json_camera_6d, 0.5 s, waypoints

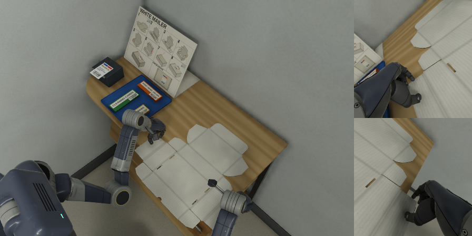R 216 358 1174, -16 70 70, 70 -42 57, 25, tips 15 19 125, 15 74 125, 6 44 74, -10 40 66, -22 39 59. L -95 95 1364, -9 66 75, -72 48 -51, 24, tips 15 -20 125, 15 -73 125, 6 -44 74, -10 -40 67, -21 -39 60. Base. Camera 2019, 0 -60 -80
{"right": {"position": [0.216, 0.358, 1.174], "rotation": [-0.692, -0.583, 0.425, 0.704, -0.418, 0.574], "gripper": 0.025, "thumb": [0.015, 0.019, 0.125], "index": [0.015, 0.074, 0.125], "middle": [0.006, 0.044, 0.074], "ring": [-0.010, 0.040, 0.066], "little": [-0.022, 0.039, 0.059]}, "left": {"position": [-0.095, 0.095, 1.364], "rotation": [0.691, 0.580, -0.432, -0.717, 0.477, -0.508], "gripper": 0.024, "thumb": [0.015, -0.020, 0.125], "index": [0.015, -0.073, 0.125], "middle": [0.006, -0.044, 0.074], "ring": [-0.010, -0.040, 0.067], "little": [-0.021, -0.039, 0.060]}, "base": [0.000, 0.000, 0.000]}

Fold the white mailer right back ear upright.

{"right": {"position": [0.221, 0.328, 1.158], "rotation": [-0.803, -0.500, 0.322, 0.589, -0.588, 0.555], "gripper": 0.024, "thumb": [0.015, 0.020, 0.125], "index": [0.015, 0.074, 0.126], "middle": [0.006, 0.044, 0.074], "ring": [-0.009, 0.040, 0.066], "little": [-0.021, 0.039, 0.059]}, "left": {"position": [-0.095, 0.123, 1.318], "rotation": [0.514, 0.688, -0.512, -0.850, 0.332, -0.409], "gripper": 0.023, "thumb": [0.015, -0.020, 0.125], "index": [0.015, -0.074, 0.125], "middle": [0.006, -0.044, 0.075], "ring": [-0.010, -0.041, 0.066], "little": [-0.021, -0.039, 0.060]}, "base": [0.000, 0.000, 0.000]}
